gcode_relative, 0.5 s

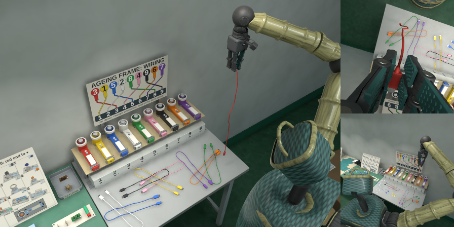R 559 -339 690, 0 -1 -100, 19 98 0, 15. Camera -10 711 1464, 49 -54 -68, -73 -69 2

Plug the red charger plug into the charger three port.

G91 G1 X27.5 Y30.0 Z-127.7 A0.1 B-0.4 C-0.5 S0.0
